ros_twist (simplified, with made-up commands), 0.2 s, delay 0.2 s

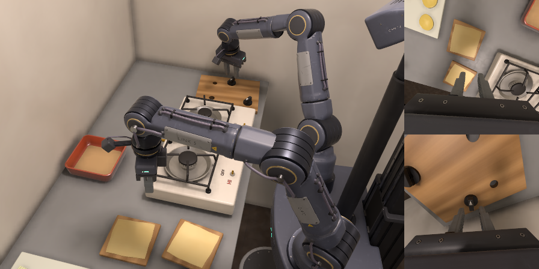R 368 -587 69, -11 -23 -97, 90 -43 0, 30. L 526 151 215, 0 0 -100, 16 -99 0, 26. Base. Camera 331 791 1008, 8 -72 -68, -99 -14 3

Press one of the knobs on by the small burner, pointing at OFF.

right_twist: {linear: {x: 0.001, y: -0.003, z: -0.070}, angular: {x: -0.02, y: 0.04, z: 0.08}}
right_gripper: {position: 0.030}
left_twist: {linear: {x: 0.000, y: 0.000, z: 0.000}, angular: {x: 0.00, y: 0.00, z: 0.00}}
left_gripper: {position: 0.026}
cmd_vel: {linear: {x: 0.000, y: 0.000}, angular: {z: 0.00}}
